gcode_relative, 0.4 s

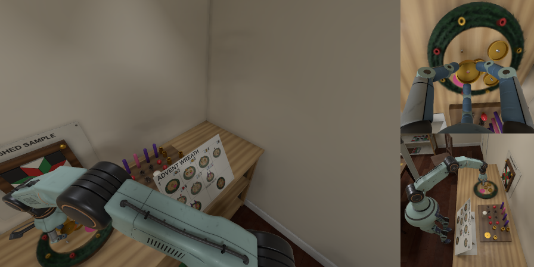R 596 342 111, 8 5 -100, 88 -48 5, 44, tips 0 -26 146, 24 14 146, -31 18 146. Base. Camera 30 148 782, 56 -57 -60, -71 -70 0

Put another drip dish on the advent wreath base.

G91 G1 X-6.4 Y23.3 Z-29.9 A-0.4 B0.0 C0.5 S28.8
